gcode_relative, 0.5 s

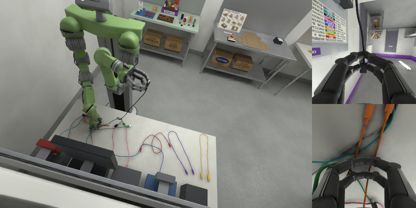R 454 41 10, 0 0 -100, -100 -3 0, 0, tips 18 -4 131, 18 5 131, -18 5 131, -18 -4 131. L 429 400 604, 26 94 -21, -97 26 0, 0, tips 19 4 146, 18 -4 146, -18 -15 145, -18 14 146. Base. Camera 895 489 1124, -59 -2 -81, -22 96 14

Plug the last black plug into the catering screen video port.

T1 G91 G1 X-1.2 Y49.6 Z1.7
T2 G91 G1 X0.0 Y0.4 Z-0.1
